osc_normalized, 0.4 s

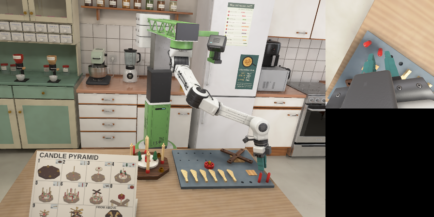R 924 269 113, 21 14 -97, 54 -84 0, 25. Base. Camera 1811 -602 834, -88 30 -36, 30 95 6

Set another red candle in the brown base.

[-0.011, 0.000, -0.071, 0.000, 0.000, 0.000, 0.48, 0.000, 0.000, 0.000]
